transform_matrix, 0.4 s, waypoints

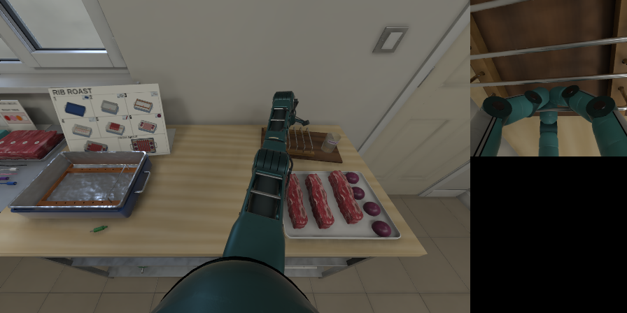R 734 -194 48, 18 11 -98, -67 74 -4, 0, tips 0 -8 153, 8 5 153, -7 4 154. Base. Head 0 47. Camera 110 0 569, 68 0 -73, 0 -100 0
matrix: -0.718 -0.672 0.178 0.734 -0.664 0.739 0.111 -0.194 -0.206 -0.039 -0.978 0.048; gripper: 0.000; thumb: 0.000 -0.008 0.153; index: 0.008 0.005 0.153; middle: -0.007 0.004 0.154
base: 0.000 0.000 0.000
head: -0.001 0.821

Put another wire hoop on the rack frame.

matrix: -0.718 -0.672 0.178 0.735 -0.664 0.739 0.111 -0.188 -0.206 -0.039 -0.978 0.058; thumb: 0.000 0.001 0.150; index: -0.001 -0.001 0.148; middle: 0.004 -0.002 0.148
